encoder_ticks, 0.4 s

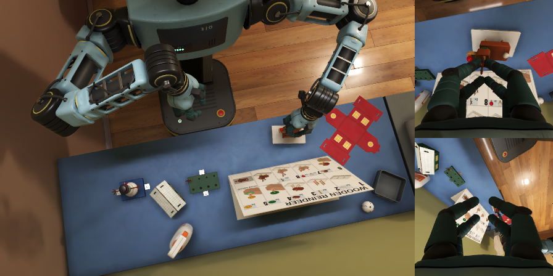R joints 103 33 -61 120 110 -101 -56, 328 -37 1117, 12 23 -97, -87 50 1, 15, tips 18 -15 131, 19 16 131, -19 16 131, -19 -15 131. L joints 23 78 -27 126 -103 81 123, 408 297 871, 17 -12 -98, 15 98 -10, 1, tips 18 7 131, 19 -9 131, -19 -5 131, -19 8 131. Torso joints 642. Base. Camera 557 -49 1869, -18 4 -98, 19 98 0
3215,2418,1349,3416,3305,899,1414,15,18,-15,131,19,16,131,-19,16,131,-19,-15,131,2308,2932,1738,3482,881,2973,3445,1,18,7,131,19,-9,131,-19,-5,131,-19,8,131,642,0,0,2048

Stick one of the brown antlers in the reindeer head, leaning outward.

3215,2418,1349,3415,3305,899,1413,15,18,-15,131,19,15,131,-19,15,131,-19,-15,131,2305,2933,1736,3482,879,2969,3445,0,18,-2,127,22,6,124,-19,7,125,-19,-4,125,642,0,0,2048
